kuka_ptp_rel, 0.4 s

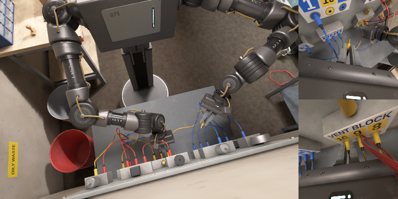R joints 67 6 -99 80 -37 -56 143, 623 29 154, 69 16 -71, 1 -98 -21, 10. L joints 86 55 -93 122 -46 -18 111, 538 207 321, 45 -46 -76, -64 -77 9, 10. Torso joints 914. Base. Camera 648 -33 1078, -33 4 -94, 22 97 -4

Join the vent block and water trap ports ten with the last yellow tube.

R: PTP_REL {A1 -0.10, A2 0.02, A3 0.60, A4 0.11, A5 -1.05, A6 0.00, A7 0.31}
R: GRIP(25.5)
L: PTP_REL {A1 0.04, A2 0.06, A3 0.01, A4 0.21, A5 -0.05, A6 -0.11, A7 0.11}
L: GRIP(0.5)
SET_base({forward -0.3, left 0.0, turn_left 0.00})
